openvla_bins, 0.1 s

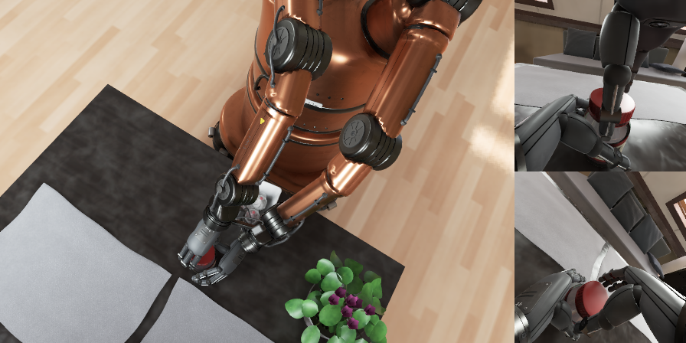R -125 188 1044, -12 40 91, -66 65 -37, 73, tips 13 -3 104, 18 82 105, 4 82 105, -11 82 102. L -137 214 1094, -89 4 46, 17 -90 40, 81, tips 13 11 103, 18 -89 104, 4 -90 105, -11 -90 102. Camera 1597, 12 -39 -91

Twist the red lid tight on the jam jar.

129 127 126 128 128 128 230 128 128 128 128 128 128 128 128 128 128 128 128 130 128 127 128 128 128 255 128 128 128 128 128 128 128 128 128 128 128 128
